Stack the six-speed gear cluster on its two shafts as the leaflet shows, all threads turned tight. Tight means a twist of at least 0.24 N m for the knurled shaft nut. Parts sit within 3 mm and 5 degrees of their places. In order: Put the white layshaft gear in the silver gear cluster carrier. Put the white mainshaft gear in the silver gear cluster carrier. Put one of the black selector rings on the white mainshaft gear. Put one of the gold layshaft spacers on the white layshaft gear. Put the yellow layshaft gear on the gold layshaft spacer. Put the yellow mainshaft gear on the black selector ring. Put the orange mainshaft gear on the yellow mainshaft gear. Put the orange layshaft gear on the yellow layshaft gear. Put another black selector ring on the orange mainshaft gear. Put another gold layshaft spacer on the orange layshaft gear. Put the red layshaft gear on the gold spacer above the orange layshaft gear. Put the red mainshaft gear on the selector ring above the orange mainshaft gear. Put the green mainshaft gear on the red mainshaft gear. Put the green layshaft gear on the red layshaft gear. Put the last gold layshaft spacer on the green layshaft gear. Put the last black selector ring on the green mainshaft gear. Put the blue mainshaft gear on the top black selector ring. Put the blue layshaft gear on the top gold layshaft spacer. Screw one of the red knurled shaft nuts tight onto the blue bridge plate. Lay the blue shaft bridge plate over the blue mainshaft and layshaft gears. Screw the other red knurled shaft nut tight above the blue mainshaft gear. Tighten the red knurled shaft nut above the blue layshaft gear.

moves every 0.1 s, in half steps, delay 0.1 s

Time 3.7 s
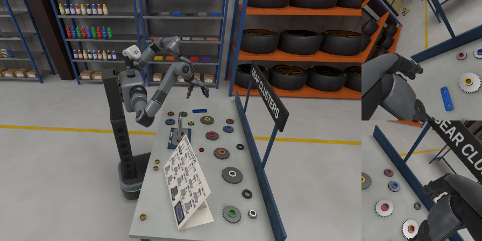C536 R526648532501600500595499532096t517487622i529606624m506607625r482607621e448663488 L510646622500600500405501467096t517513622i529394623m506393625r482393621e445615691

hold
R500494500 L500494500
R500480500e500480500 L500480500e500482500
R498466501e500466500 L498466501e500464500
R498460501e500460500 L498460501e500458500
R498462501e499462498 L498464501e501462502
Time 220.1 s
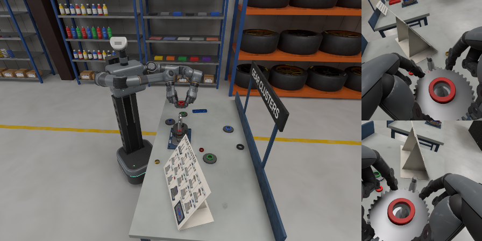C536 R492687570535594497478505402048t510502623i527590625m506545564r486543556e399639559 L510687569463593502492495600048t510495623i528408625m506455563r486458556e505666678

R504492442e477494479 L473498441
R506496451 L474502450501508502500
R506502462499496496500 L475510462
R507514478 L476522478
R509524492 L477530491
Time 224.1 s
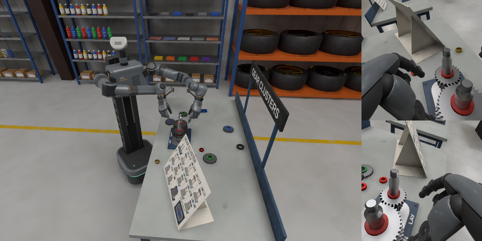C536 R479702553537593500485506401057t516496624i528596625m506543574r487540566e382646545 L518703552462592502491494599057t516503624i528404625m506456574r487460566e503674658

R495436467500492500500 L481434474499492498500
R499450474500494500500 L484448479499492498500
R501464480e487478499 L488462486
R501480490 L496480493
L499494498
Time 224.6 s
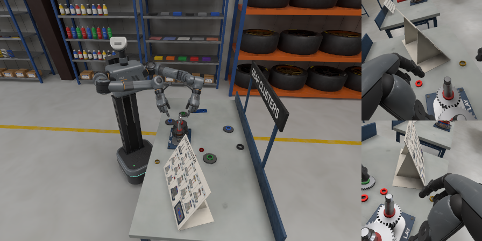C536 R478688546537593502490506401057t516496624i528596625m506543575r487540567e376639542 L514688546463593499484495599057t516503624i528404625m506456575r487459566e503668653

hold
R500500500
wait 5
B503500501
B510500504
B521500509
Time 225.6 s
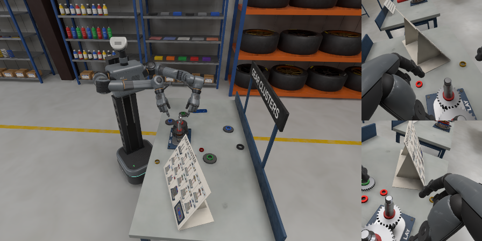C536 R478687546537593501490505401057t516496624i528596625m506543575r487540567e376638542 L514688546463593499484495599057t516503624i528404625m506456575r487459566e503668653

L505504497 B532500514
B542501517
B549501520
B554501521
R501500502 L501500502 B557501521
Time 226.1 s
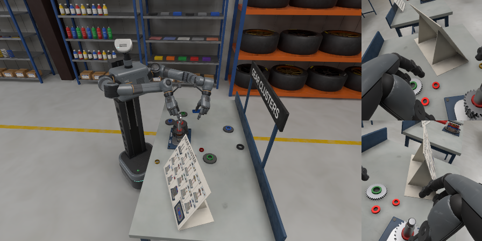C536 R498688535537593504496506400057t516496624i528596625m506543575r487540567e393638527 L534688538463593497478495597057t516503624i528404625m506456575r487459566e515668645

B557501523
B555501522
B553501521
B546501518
L496498501 B538501515
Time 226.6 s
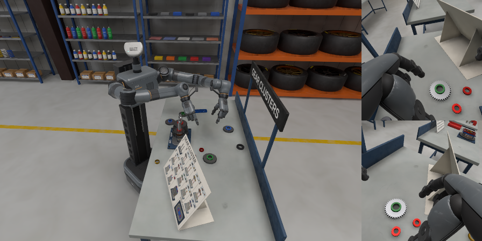C536 R527688522536593507505506400057t516496624i528596625m506543575r487540567e424638505 L563689527463593494470494595057t516503624i528404625m506456575r487459566e534668633

R495496503 B528500511
B518500506
hold
hold
hold
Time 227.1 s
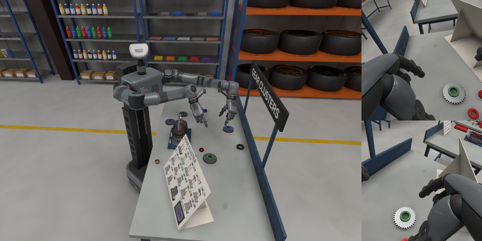C536 R538688517536593508508506400057t516496624i528596625m506543575r487540567e438638496 L573689524463593493467494594057t516503624i528404625m506456575r487459566e544668628

hold
hold
hold
hold
hold
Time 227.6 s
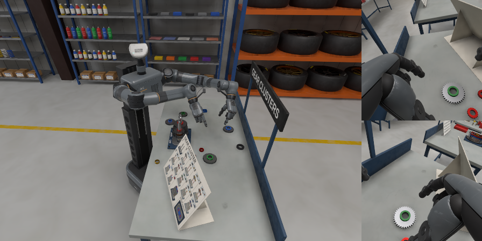C536 R537688518536593508508506400057t516496624i528596625m506543575r487540567e437638497 L573689524463593493467495594057t516503624i528404625m506456575r487459566e543668628

hold
R501512487i500498500 L494520492500498500500t501498500i500502500
R504530471500498500500t500505501i499493501m500500499r500500499 L491544479500496500500t501497500i500503500m500500499
R504546456500494500500t501501500i500498500m500501500r500499500 L483566468500492500500t500500499i500500499m500499500
R503556447500490500500t501503500i500496500r500500499 L481578460500488500500t500499500i500501500m500499500
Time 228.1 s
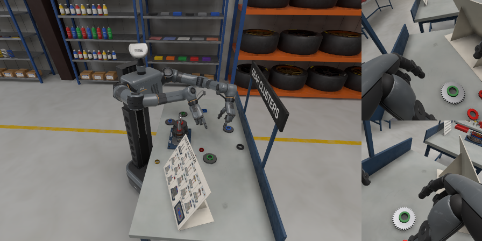C536 R538692514536593508509505401053t516498624i528592625m506543575r487540566e437640496 L571695522464593492465495594053t517501624i528407625m506456574r487459566e543670627

R504564445499488498500t500509501i499491501m500500498r500500498 L477588458500486500500t500491501i499509501m500500498r500500498
R505574446499488498500t500499500i500501500m500499500r500501500e483532485 L477592458497484499500t500499500i500501500m500501500r500500501
R504580452500488500500t500498499r500500501e488534489 L476596456497484499500r500500501
R504584456500488500500m500500501e489536491 L477596458499484498500
R503588462499488498500 L477590458499486498500
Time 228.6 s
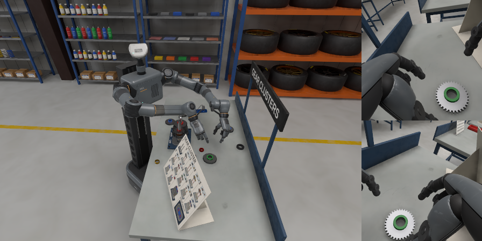C536 R539712500534593512520505402051t517500624i528591625m506543575r487540566e432649491 L565720509465593486453495588051t517499624i528408625m506457574r487460567e540681623

R502588467499488498500i500501500 L477582462499488498500i500499500
R501580473499490498500 L483564471499490498500
R500570478499490498500e498532501 L489546481
R502556484 L493524490500498500500
R502540492
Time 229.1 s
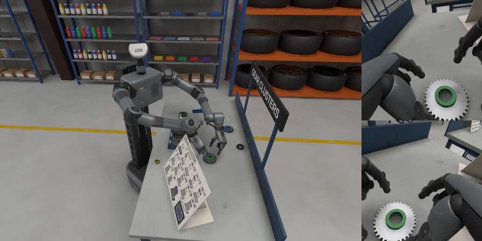C536 R540734492534593515530504405053t517499623i528593625m506544575r487540566e431660491 L561738501467593483446496584052t517500624i528407625m506457575r487459567e534689616

R499524496500500500500
hold
hold
hold
hold
R502518496 L505512497
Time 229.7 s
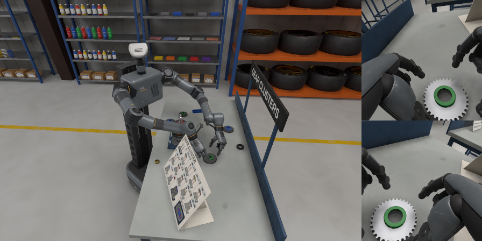C536 R540738491534593515530504405053t517499623i528593625m506544575r487540566e431664491 L560738501467593483445496584052t517500624i528407625m506457575r487459567e534689615

R507536493 L507528493
R507548493 L504538492
R504548495 L506540494
R500538500 L502536496
R498526501e506510506 L501530497
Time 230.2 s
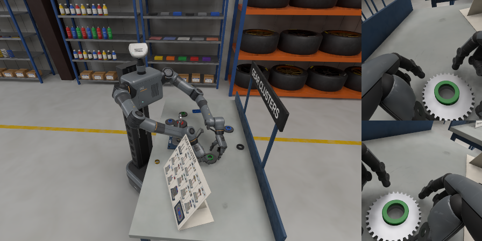C536 R541749489534593515530504405053t517499623i528593625m506544575r487540566e433670493 L562747499467593483446496584052t517500624i528407625m506457575r487459567e532691612

R500512500 L500524500
R500502500 L501518502
L500510500
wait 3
R503502501t500504500i500498500 L496504498t500498500i500502500
R507502503t500509500i499492500 L493506497t500492500i499508500
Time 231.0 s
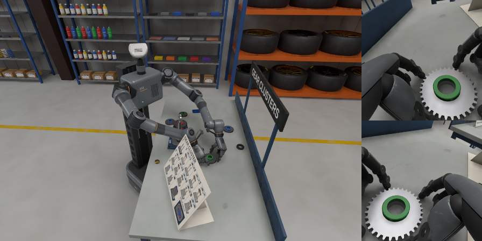C536 R541751490534593515530504405053t517499623i528593625m506544575r487540566e434671494 L562751499467593483445496584052t517500624i528407625m506457575r487459567e530693610

R509502503t500506500i499489500 L491506497t500497500i500503500
R511504505t500506500i500495500 L489506495t500490501i499510501m500500498r500500498
R512504507t500501500i500495500 L488506493t501482500i499517500m500500497r500500497
R512504507t501505501 L487506494t501480499i499519499m500500497
R514504507t502512501i499489500m500500498r500500498 L486508493m500500497r500500497
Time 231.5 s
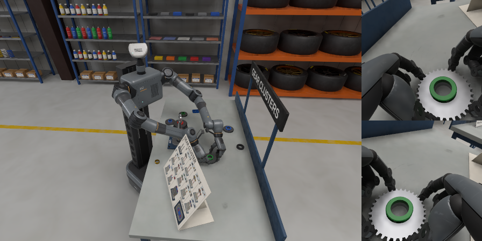C536 R543751490534593515530504405044t516505623i527586625m506544575r487540566e436671495 L560751498467593483445496583044t516495624i527413626m506457573r487459565e530693610

R514504507t504520500i499483499m500500497r500500497 L484508491t503482499m500500497r500500497
R513506508t505522499i498481498m500500497 Lm500500497r500500497
Rt506522499m500500497r500500497 Lm500500497r500500497
Rm500500497r500500497
Rt507522499i498483498m500500497 Lt505483500m500500497r500499497
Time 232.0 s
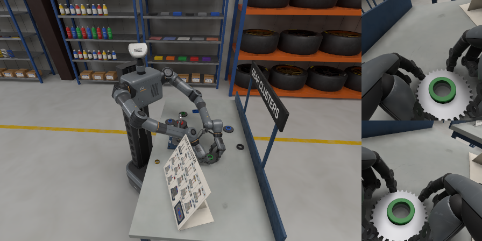C536 R543751490533593515529505405043t513504623i527585625m506544571r487540563e436672496 L560751498468593483444496583043t514494624i527413625m506457568r487459561e530694610

Rm500500497r500500497
hold
Rt508522499m500500497r500501497 Lm500499498r500499498
hold
R513502508m500500497r500501498 L486506493
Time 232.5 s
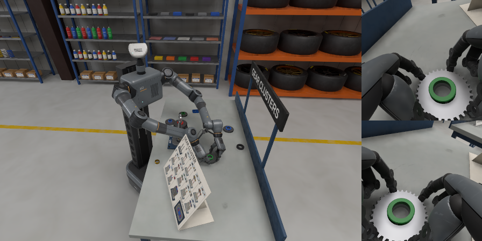C536 R543751490533593515529505405043t513504623i527585625m506544567r487540559e436672496 L560751498468593483444496583043t514494624i527413625m506456565r487458558e530694610

R513492508 L486494493
R511476509 L484478494e511492509
R510454515t509521499m500501499r500501499 L484456498t506484500e516486516
R508434523 L483436507e516484523
R508418533 L481422518e519480533
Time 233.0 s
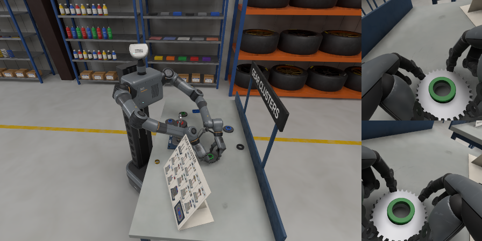C536 R544747491533593515529505405043t514505623i527585625m506544564r487542557e436670495 L560747499468593483444495583043t514493624i527412625m506456564r486458556e532692612

R507412543e501452494 L481416525497504502500e524476539
R508406548501500497500e505450497 L482410531497506502500t508484500
R508402555501502497500t510521499i498481498r500501500e507450500 L481404537499508503500
R507400560 L480404542
R504400564502500499500t504521499i499482498 L479406548498506501500
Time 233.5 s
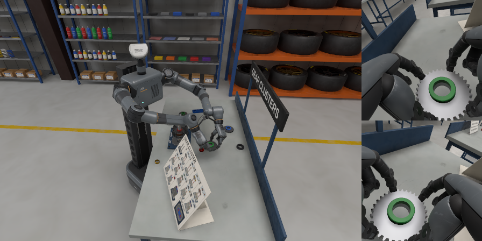C536 R543726500534593514528504404043t514505623i527585625m506545563r486543556e435657493 L560726508468593483445496584043t514493624i527412625m506456564r486458556e538685624

R504406574502502499500 L477412556497506502500
R504416582e521458517 L477420563499508503500
R504424589501500497500e527460523 L480428571499508503500
R502430593499500498500e529466526 L479434577
R500438598499500498500e537470533 L478442582499508503500
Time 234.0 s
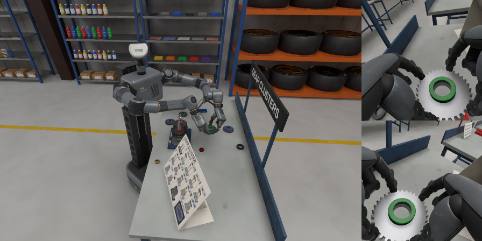C536 R542704518534593513525504403043t511506623i527586625m506545563r486543556e438647495 L559704525467593484448497585043t515493624i527412625m506456564r486458556e541677641

R502442600501500497500e539474537 L477446585
R502450600501500497500e538476539 L476454583499508503500
R499456597 L477460580
R502462585501500497500 L477466570
R502468575 L479472559
